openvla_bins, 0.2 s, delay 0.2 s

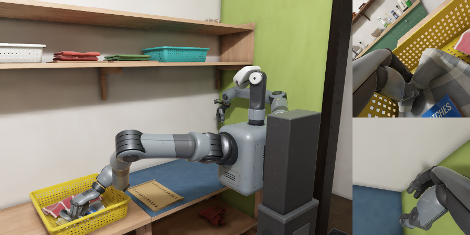R 317 21 1800, 2 98 20, -14 -20 97, 45, tips 17 16 124, 26 78 124, 6 78 125, -15 78 121. L -415 424 1056, -19 98 2, 74 13 66, 0, tips 17 -35 125, 24 -51 125, 6 -50 126, -13 -48 121. Base. Camera 663, -2 -98 -20

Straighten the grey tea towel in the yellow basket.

128 128 128 128 128 128 120 128 128 128 128 128 128 128 128 128 128 128 128 127 123 126 133 129 123 0 128 128 128 128 128 128 128 128 128 128 128 128 128 128 128
